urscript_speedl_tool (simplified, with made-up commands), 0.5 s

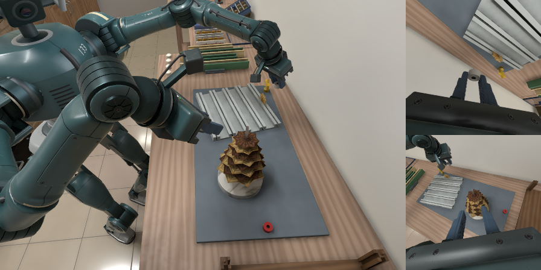R 1 302 313, 57 70 43, 61 -1 -79, 34. L 242 448 654, 41 88 26, -55 1 83, 24. Base. Camera 635, -3 73 68, 100 4 0

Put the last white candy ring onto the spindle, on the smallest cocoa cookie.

right: speedl(in_tool([0.000, 0.000, 0.000, 0.00, 0.00, 0.00]), a=5)
right: rq_move(176)
left: speedl(in_tool([0.050, -0.149, -0.176, 0.35, -0.01, 0.64]), a=5)
left: rq_move(209)
set_base([0.000, 0.000, 0.000])
